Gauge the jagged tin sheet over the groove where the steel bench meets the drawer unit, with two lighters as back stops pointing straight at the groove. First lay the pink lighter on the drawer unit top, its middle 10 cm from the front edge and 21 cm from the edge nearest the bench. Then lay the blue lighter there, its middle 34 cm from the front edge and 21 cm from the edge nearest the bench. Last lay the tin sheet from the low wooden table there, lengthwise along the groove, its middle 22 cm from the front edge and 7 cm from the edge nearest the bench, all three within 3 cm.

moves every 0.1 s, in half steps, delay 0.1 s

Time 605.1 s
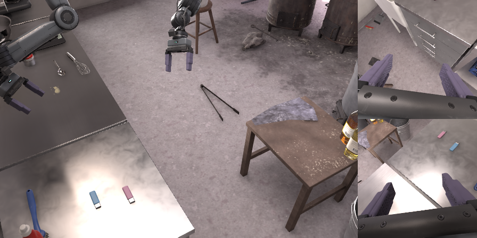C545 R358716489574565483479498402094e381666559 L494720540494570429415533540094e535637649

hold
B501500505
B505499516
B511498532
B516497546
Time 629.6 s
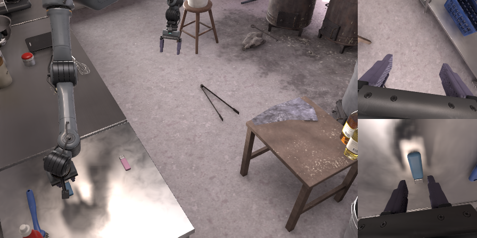C545 R386767435478593531415498447041e389691501 L479784670488590459404500528094e509653724

R551478555481446509485e439560578
R560492566481436509500e430550578
R564498570481432507492e430534569
R569498570480430504500
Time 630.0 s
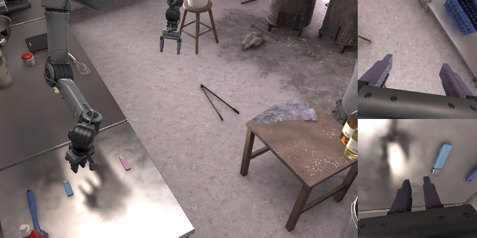C545 R398762448465594505445484418019e376704517 L479784671488590459404500528094e509653724

R570496568481430502492
R571496569484430501500
R572496567487430500497
R575496571488430497500
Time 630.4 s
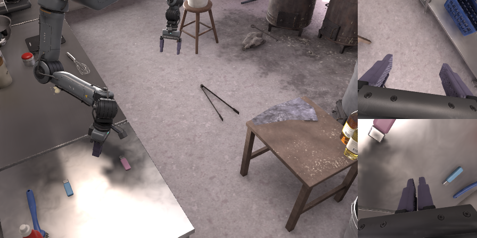C545 R414761463470592474494471405004e362706527 L479784671488590459404500528094e509653724

R577496572489430495495
R578496574490428493500
R578496574494428490500
R577496576496430489500
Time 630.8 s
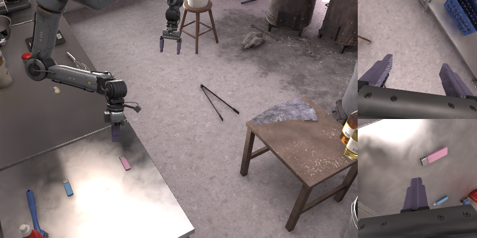C545 R431760480494590456543463418000e353705531 L479784670488590459404500528094e509653724

R580496579497430488500e487518584
R582494580500430487500e499524615
R581494582502430486500e519526637
R577496580504432482500e540522640
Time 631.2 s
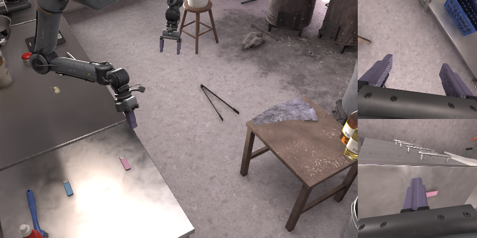C545 R448759498525588460576456451000e350708549 L479784670488590459404500528094e509653724

R573496581506436483500e565516630
R567496578508438484500
R565496577510442483500
R564496576512444484500e580512513
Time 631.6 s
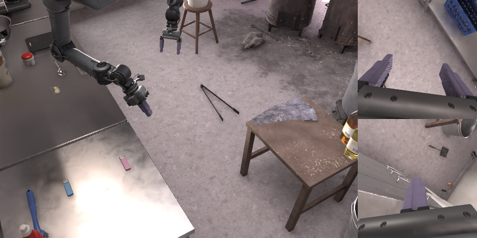C545 R464758515551584483584447489000e363712576 L479784671488590459404500528094e509653724

R560496575512444484500e565514471
R551496566511450485500
R534498545509466491500
R518500524506482496500
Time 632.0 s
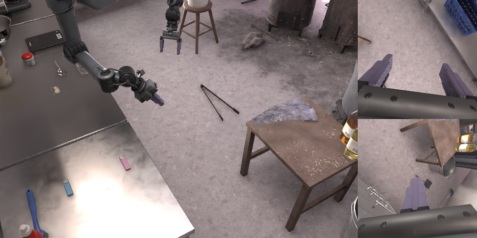C545 R477756531562578511576437517000e378715575 L479784670488590459404500528094e509653724

hold
R502502501
hold
hold
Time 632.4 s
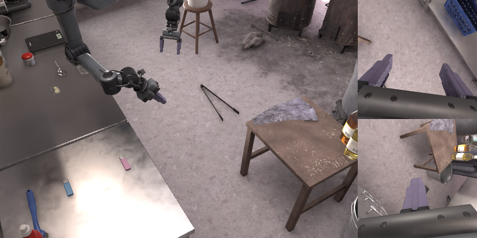C545 R478756533562577516574436519000e380715572 L479784671488590459404500528094e509653724

B500501500
B502504500
B505510500
B508516500
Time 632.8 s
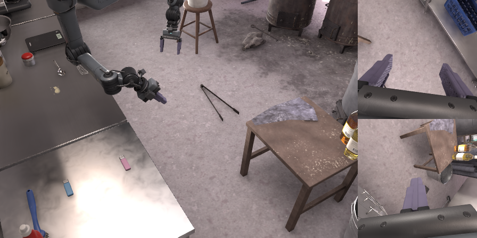C545 R479757533562577516575436519000e381715572 L480784671488590459404500528094e509653724

B510522500
B513528500
B516534500
B518539500
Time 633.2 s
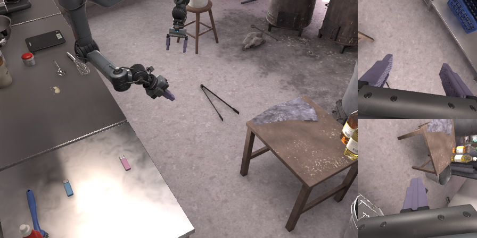C545 R489757539562577516575436519000e390715577 L490784677488590459404500528094e518653729

B520543500
B522547500
B524551499
B526555499
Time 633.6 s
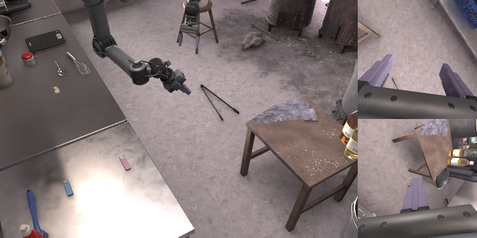C545 R509756549562577516575436519000e409715587 L510784687488590459404500528094e537653739

B528558500
B528560500
B529562500
B530563500
